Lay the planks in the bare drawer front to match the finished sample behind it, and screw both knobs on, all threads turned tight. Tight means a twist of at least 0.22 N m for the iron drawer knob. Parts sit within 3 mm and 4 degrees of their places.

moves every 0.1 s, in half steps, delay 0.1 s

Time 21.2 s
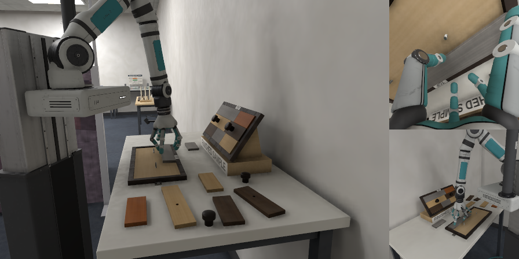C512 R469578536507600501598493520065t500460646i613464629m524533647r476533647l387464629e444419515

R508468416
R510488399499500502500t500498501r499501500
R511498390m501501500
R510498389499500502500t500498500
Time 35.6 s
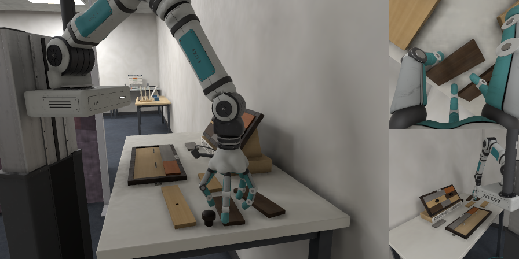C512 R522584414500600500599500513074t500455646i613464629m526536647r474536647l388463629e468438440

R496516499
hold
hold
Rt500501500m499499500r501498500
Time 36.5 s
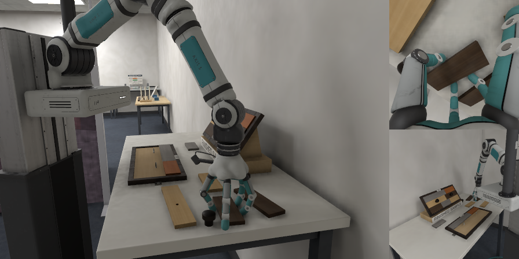C512 R522588414500600500599500513064t500460646i613464629m524533647r477532647l388463629e470441440

Rt500504500m497496500r503496500
Rt500501500m497496500r500499500
Rm499499500r501498500
Rt500502499i497501502m499499499r501498499l502501502
Rt500503499i496501504m500498499r502497499l504501504
Ri496501504l505501504
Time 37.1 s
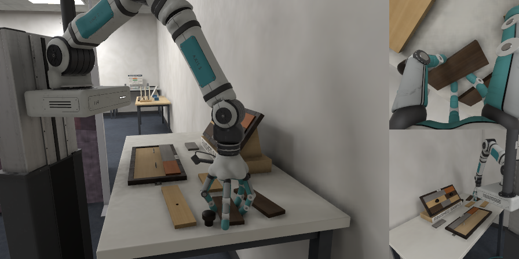C512 R522587414500600500599500513059t500462646i612464630m521530647r478530647l388464629e469441440

Ri496501503l505501504
Ri498501501l502501502
Rr501498500l502501501
R500496500i499500501
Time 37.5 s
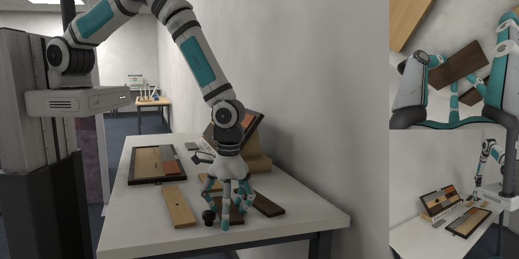C512 R522588414500600500599500513058t500462646i607465634m522530646r479530647l393465634e470441440

R500478500
R498456503
R491436513
R480428530
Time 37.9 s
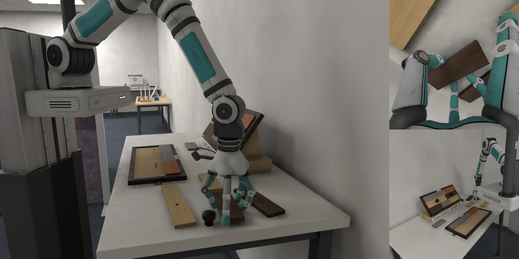C512 R522583414500600500599500513058t500462646i606465635m522530646r479530647l395466635e468438441

R465450559
R453478584
R445494596502498501500
R445498596
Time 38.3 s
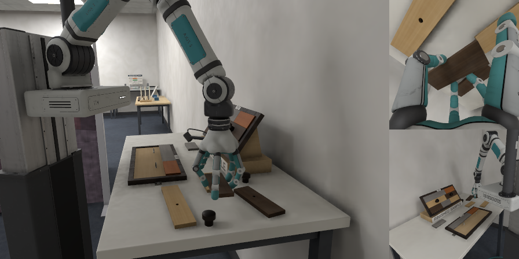C512 R516573426500600500599500513058t500462646i606465635m522530646r479530647l395466635e462426448

R444500597
R444498597500498500500
R445498596r500497499l500500501
R444498595502498501500
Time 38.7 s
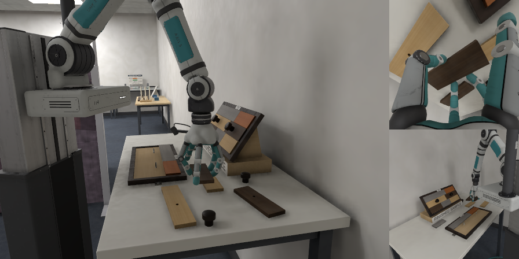C512 R504573447500600499599500515058t500462646i606465635m522530646r479530647l395466635e459420459

R443498596
R445498596
R445498596
R444498595502498501500l499500499
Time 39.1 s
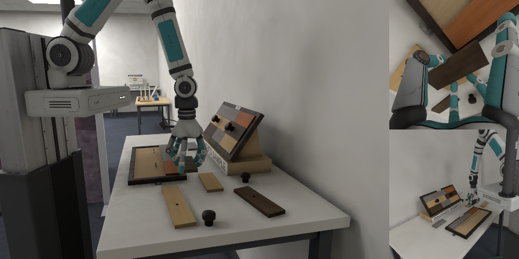C512 R493573468500600499599500515058t500462646i606465635m522530646r479529647l394466636e456415470

R444498595
R445500596
R445500596503498499500l501500500
R445498596
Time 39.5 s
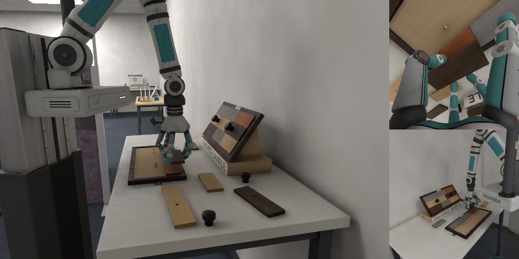C512 R481573489500600499599500516058t500462646i606465635m522530646r479529647l394466635e452413484

R444498595502498501500
R443498596
R441498595
R439498594
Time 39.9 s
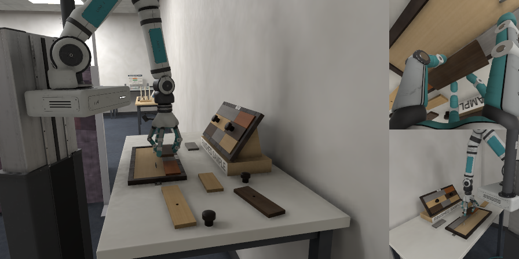C512 R469573510500600499598500518058t500462646i606465635m522530646r479529647l395466635e446412498

R437498590503498499500
R432498587
R424498581502498501500
R420500576
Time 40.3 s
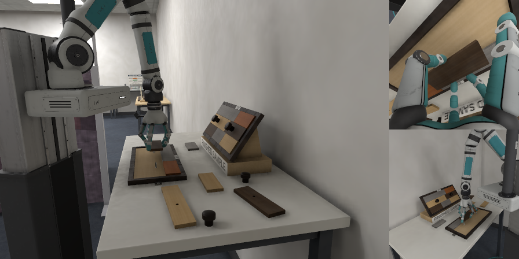C512 R456573530501600500598499518058t500462646i606465635m522530646r479529647l395466635e436412511

R422510566502498501500
R433520554
R460530531
R485534512
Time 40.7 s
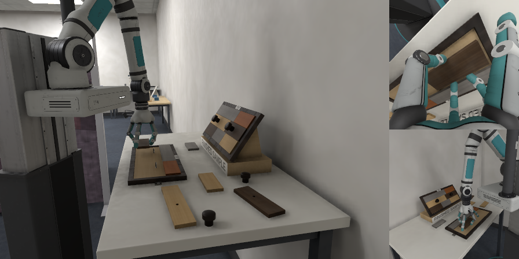C512 R440575544501600499598499519058t500462646i606465635m522530646r479529647l395466635e427414521

R500522500
hold
hold
R498498499
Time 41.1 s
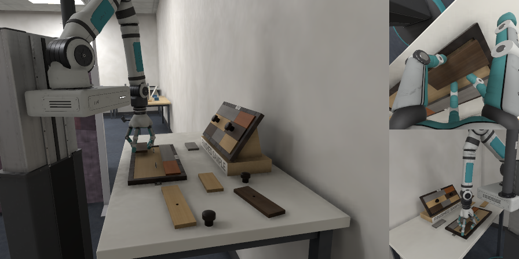C512 R438580546500600500598500519058t500462646i606465635m522530646r479529647l395466635e428418526

R498500499
hold
R501502498
R502508497500498500500
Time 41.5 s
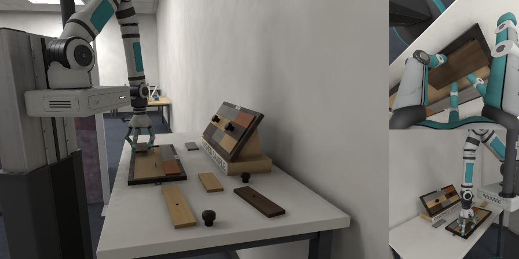C512 R438580546500600500598500519058t500462646i606465635m522530646r479529647l395466635e428418526

R499512497
R499510497
R499506497
hold
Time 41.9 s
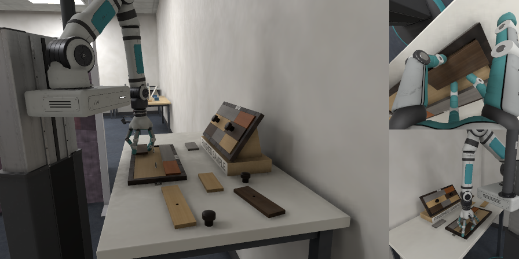C512 R438583545500600500598500520058t500462646i606465635m522530646r479529647l395466635e429420528

hold
R498498499
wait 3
R499498497
R501500496
hold
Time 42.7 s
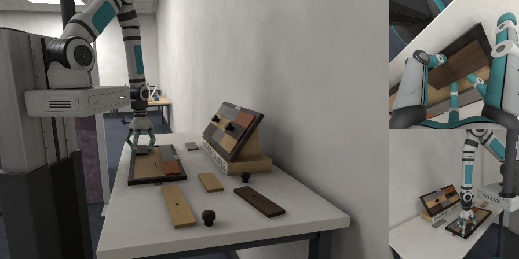C512 R438583545500600500598500520058t500462646i606465635m522530646r479529647l395466635e429420528

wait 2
Rt500501500m500499500r501499500
Rt500501500m500499500r500499500
Rt500499500m500501500r500501500
Rm501501500r499501500
Rt500499500
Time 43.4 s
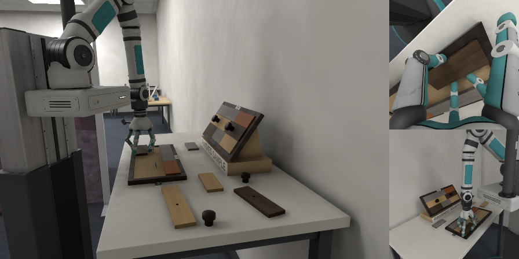C512 R438583545500600500598500520059t500461647i606465635m522530647r479530647l395466635e429420528

Rt500498500i501500499m502502500r498502500l499500499
Rt500499500i504499497r498502500l496499497
Ri505499496m501502500l495498496
R497498498
R492498497r499502500l497499498
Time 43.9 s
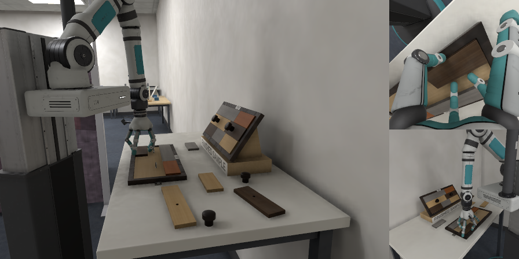C512 R438583545500600500598500520064t500460647i609464632m523532647r477532647l392465633e429420528

R492498497i502499498r500501500l498500498
R495498497i503499497l498500498
R497500498
Ri503499497
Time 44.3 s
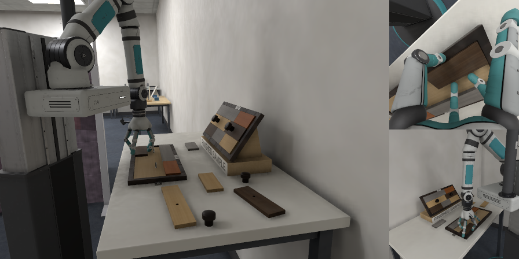C512 R437583545500600500598500520065t500460647i610464632m524533647r476533647l389464631e428420528

hold
hold
R501482498r500499499
R504462501
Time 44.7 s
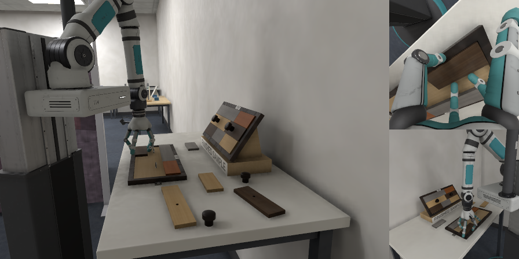C512 R437583545500600500598500520066t500460647i610464632m524533647r476533647l388464629e428420528

R513442506i503499497
R524436514
R548454530
R563480542
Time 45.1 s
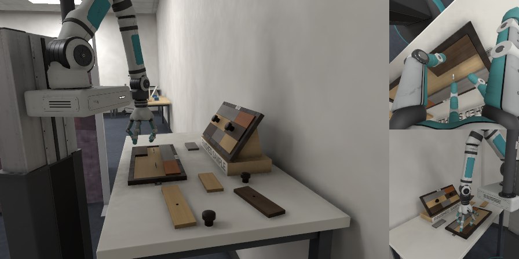C512 R441571547500600500598500520065t500460647i611464631m524533647r476532646l388464629e425412520

R558494539
R538498526
R517498511
hold
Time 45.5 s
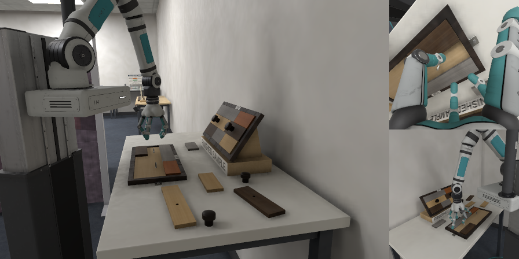C512 R452570555500600500598500520065t500460647i611464631m524533647r476532646l388464629e429414519

hold
B499499500
B492495500
R499498497 B480487500
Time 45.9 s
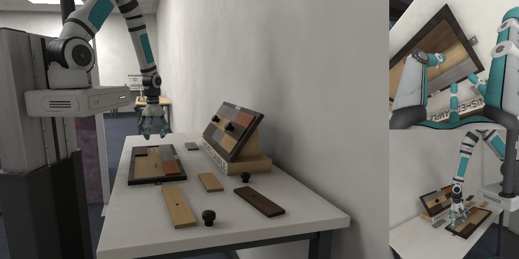C512 R452570555500600500598500520065t500460647i611464631m524533647r476532646l388464629e429414520

B467479500
B459473500
B457471500
B461474500
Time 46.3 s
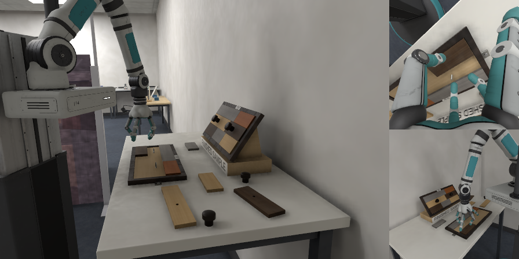C512 R435570548500600500598500520065t500460647i611464631m524533647r476532646l388464629e415414514

B470481500
B484490500
R506502502
hold
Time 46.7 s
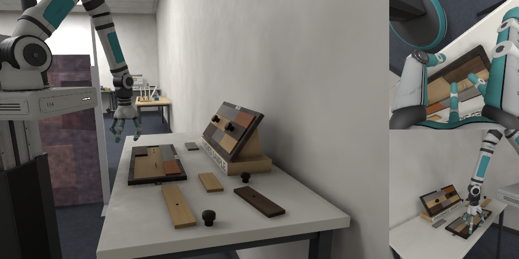C512 R423570543500600500598500520065t500460647i611464631m524533647r476532646l388464629e401414508

hold
hold
hold
hold
